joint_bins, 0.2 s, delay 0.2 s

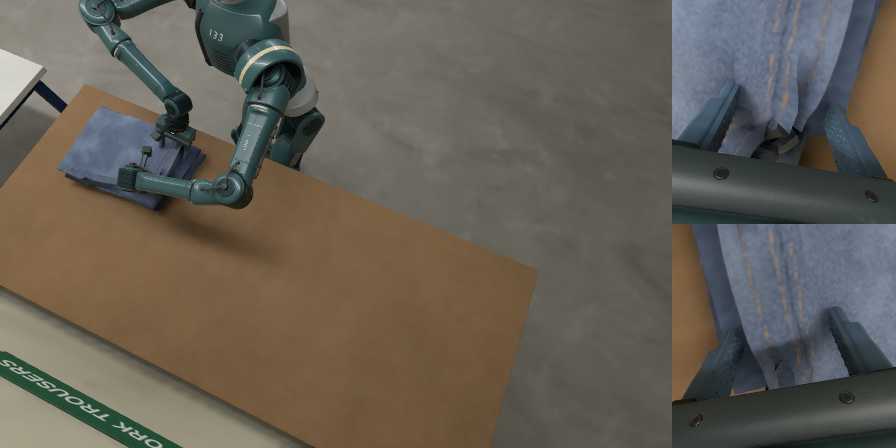R joints 95 -2 -115 106 -118 76 76, 394 59 88, 46 -3 -89, 57 -76 32, 72. L joints 73 41 -84 87 -79 70 -107, 487 128 86, -10 -43 -90, -56 77 -31, 72. Torso joints 408. Base. Camera 263 881 1181, -17 -27 -95, -85 53 0

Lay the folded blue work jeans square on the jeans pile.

127 130 129 129 126 125 129 204 129 127 127 127 129 132 132 203 128 128 128 128
